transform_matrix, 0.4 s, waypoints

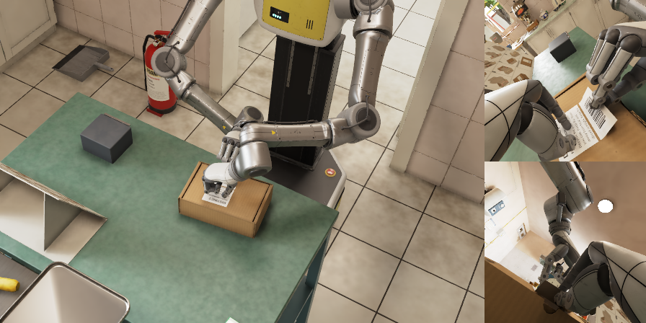R 634 25 917, 88 7 -46, 46 4 89, 0, tips 17 40 135, 18 54 135, 7 49 67, -11 47 60. L 704 34 909, 0 2 -100, -7 100 2, 2, tips 16 -35 133, 18 -59 132, 7 -47 75, -11 -43 67. Base. Camera 1736 525 2362, -61 -25 -75, -43 90 5
right matrix: -0.077 0.459 0.885 0.634 0.997 0.035 0.069 0.025 0.001 0.888 -0.461 0.917; gripper: 0.000; thumb: 0.017 0.040 0.135; index: 0.018 0.054 0.135; middle: 0.007 0.049 0.067; ring: -0.011 0.047 0.060
left matrix: -0.997 -0.074 0.005 0.704 -0.074 0.997 0.016 0.034 -0.006 0.016 -1.000 0.909; gripper: 0.002; thumb: 0.016 -0.035 0.133; index: 0.018 -0.059 0.132; middle: 0.007 -0.047 0.075; ring: -0.011 -0.043 0.067
base: 0.000 0.000 0.000

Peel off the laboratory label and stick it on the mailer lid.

right matrix: -0.079 0.461 0.884 0.636 0.997 0.035 0.071 0.025 0.002 0.887 -0.463 0.918; thumb: 0.016 0.037 0.133; index: 0.018 0.059 0.135
left matrix: -0.997 -0.073 0.000 0.702 -0.073 0.997 0.004 0.032 0.000 0.004 -1.000 0.897; gripper: 0.016; thumb: 0.015 -0.028 0.135; index: 0.015 -0.072 0.136; middle: 0.006 -0.048 0.079; ring: -0.011 -0.043 0.071
base: 0.000 0.000 -0.001
